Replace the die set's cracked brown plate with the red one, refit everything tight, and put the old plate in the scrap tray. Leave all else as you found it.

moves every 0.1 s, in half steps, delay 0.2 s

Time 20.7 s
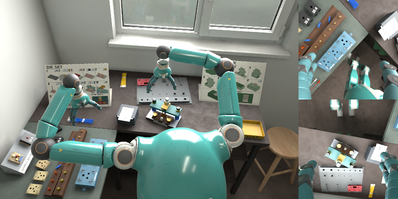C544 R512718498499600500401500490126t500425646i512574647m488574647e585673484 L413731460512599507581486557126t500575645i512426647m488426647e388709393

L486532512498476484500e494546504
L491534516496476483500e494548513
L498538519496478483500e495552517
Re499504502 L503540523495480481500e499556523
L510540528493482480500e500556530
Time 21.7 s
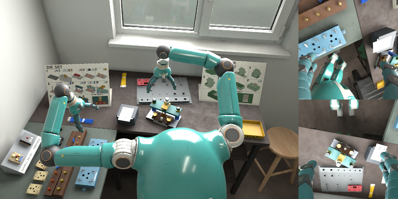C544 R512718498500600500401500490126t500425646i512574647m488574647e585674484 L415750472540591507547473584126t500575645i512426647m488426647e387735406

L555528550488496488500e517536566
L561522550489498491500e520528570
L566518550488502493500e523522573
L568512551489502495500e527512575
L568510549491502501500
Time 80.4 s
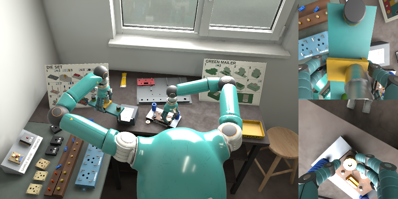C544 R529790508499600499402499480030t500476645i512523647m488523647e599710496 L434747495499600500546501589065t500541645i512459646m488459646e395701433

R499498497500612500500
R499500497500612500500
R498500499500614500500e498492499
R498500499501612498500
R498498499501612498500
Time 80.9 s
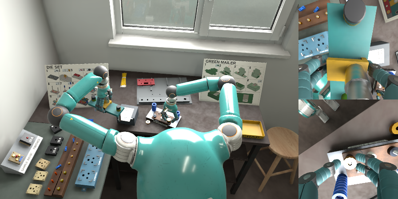C544 R528791507499600500441500581030t500476645i512523647m488523647e598708496 L434747495499600500546501589065t500541645i512459646m488459646e395701433

R500500500500612500500e494490499
R499498502500612500500
R499498502500612500500
R500500500500612500500e494492499
R500500500501614498500
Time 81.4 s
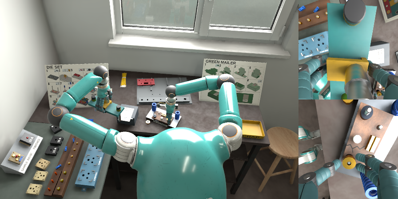C544 R528790508500600499530501596030t500476645i512523647m488523647e597706496 L434747495499600500546501589065t500541645i512459646m488459646e395701433

R500498500501612498500
R502500501500612500500e494492499
R503498503500604500500
R502498501500566500500
hold
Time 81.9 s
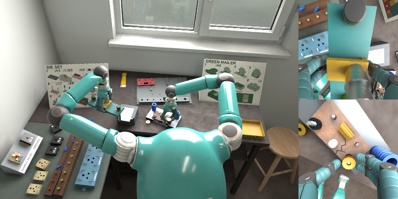C544 R528790508499600499597501524030t500476645i512523647m488523647e596704495 L434747495499600500546501589065t500541645i512459646m488459646e395701433

hold
hold
Rt500504500i500495500m500494500
R503500499
R503500499500492500500t500504500i500495500m500494500
R501500498500480500500t500499500i500495500m500494500
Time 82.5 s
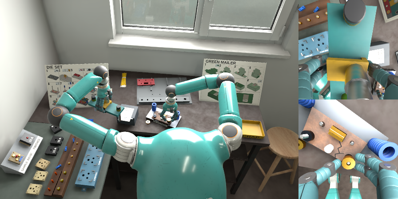C544 R528790508499600499599501514024t500479645i512520647m488519647e596704495 L434747495499600500546501589065t500541645i512459646m488459646e395701433

R501500498502450501500t500499500i500495500m500494500
R501500498502420501500i500498500m500499500e500500500
R498498499500400500500t500507498i500496498m500496498
R498498499500390500500t500513496i500491496m500492496
R499498497499386502500t500517494i500487495m500487495
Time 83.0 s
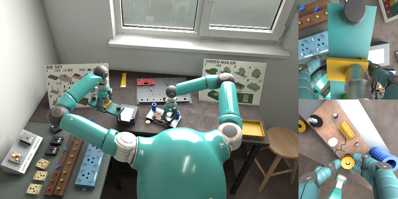C544 R528791508500600500571500571019t500480645i512516647m488515647e596705495 L434747495499600500546501589065t500541645i512459646m488459646e395701433

R499498497499386502500e506508501
R499498497499388502500t500512496i500489496m500488496
R500498496499388502500t500514495i500488496m500487495e504502500
R502498496499386502500t500514494i500487495
R502498494500384500500
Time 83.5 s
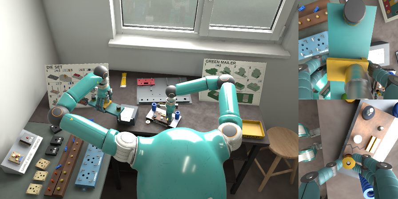C544 R528791508500600500485500599017t500481645i512516646m488515647e598707496 L434747495499600500546501589065t500541645i512459646m488459646e395701433

R502498494500386500500e504504500
R502498494500388500500
R502498494499388502500
R504498495499388502500e504502500
R504498495500386500500
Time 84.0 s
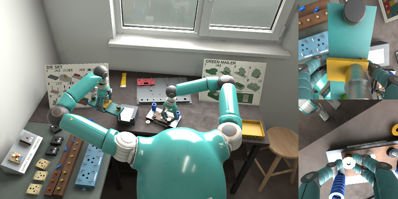C544 R528791508499600500407499536017t500481645i512516647m488515647e599709496 L434747495499600500546501589065t500541645i512459646m488459646e395701433

R504498495501386498500
R504498495498388499500
R506498496498388499500e500502500
R506498496500388500500
R505498498501388498500
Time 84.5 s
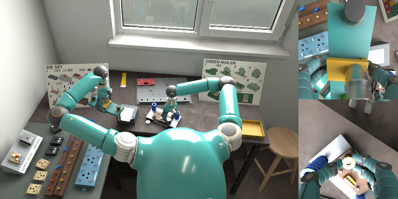C544 R528791508499600500422499438017t500482645i512516647m488515647e599711496 L434747495499600500546501589065t500541645i512459646m488459646e395701433

R505498498501388498500e500502500
R507498499500386500500
R506498501500386500500
R506498501500386500500e500500500
R504498500501388498500
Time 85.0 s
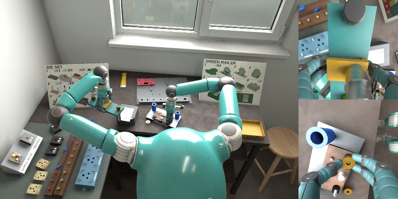C544 R528790508499600500514500401017t500481645i512515646m488515647e600712496 L434747495499600500546501589065t500541645i512459646m488459646e395701433

R504498502501388498500
R504498502500386500500e500500500
R504498502502394501500
R504498502502434501500
R503498503500474500500
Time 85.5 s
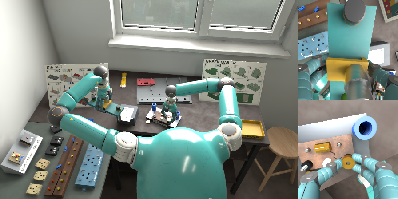C544 R528790508500600500592500460017t500481645i512515646m488514647e599713496 L434747495499600500546501589065t500541645i512459646m488459646e395701433

hold
hold
R500500500500500500500
hold
hold
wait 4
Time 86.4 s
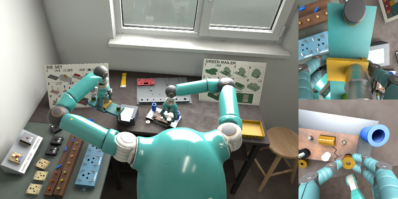C544 R528791508500600499596500471017t500481645i512515646m488514647e599713496 L434747495499600500546501589065t500541645i512459646m488459646e395701433

hold
Rt500514495i500488496
R502498501500502500500t500507498i500494498m500494498
R501498503502512501500t500499500i500501500m500501500
R503498503502550501500t500499500i500502500m500502500
R503498503501588498500t500497500i500503500m500502500
R504498502501608498500t500496500i500504500m500502500e503492499
R503500499500614500500m500502500
R503500497500612500500t500499500m500501499
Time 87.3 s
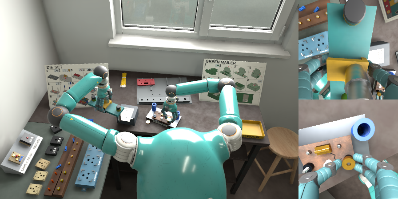C544 R528790509500600500559500419026t500477645i512519647m488520647e599713496 L434747495499600500546501589065t500541645i512459646m488459646e395701433

R503500497500614500500t500502500e498490499
R503498497501614498500
R502498496500614500500t500501500i500502500m500502500
R502500496500612500500m500502500
R503500497500612500500e498492499
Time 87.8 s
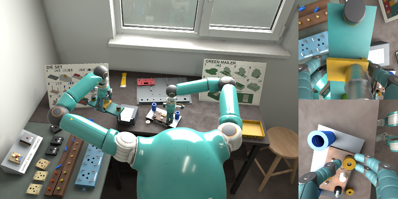C544 R529790508500600500469500405026t500478645i512521647m488521647e600711496 L434747495499600500546501589065t500541645i512459646m488459646e395701433

R502500496500614500500t500499500
R502498496500614500500m500501500
R501500498500614500500t500499500e496494500
R501500498500614500500t500499500
R499498497500614500500
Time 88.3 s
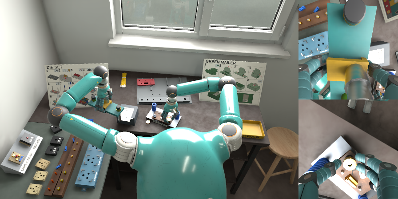C544 R529790508499600500402499478029t500477645i512523647m488523647e600710496 L434747495499600500546501589065t500541645i512459646m488459646e395701433

R499498497500614500500e496496500
R499500497499612497500
R499500497498614499500e494488499
R498498499500612500500
R498498499503612499500
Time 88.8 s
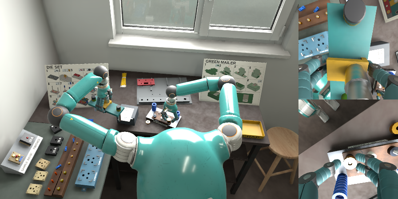C544 R528790507500600499433500574029t500476645i512523647m488523647e598708496 L434747495499600500546501589065t500541645i512459646m488459646e395701433

R498500499501612498500
R499500502500614500500e498492499
R499500502500614500500
R500498500500612500500
R500498500500612500500e496488498
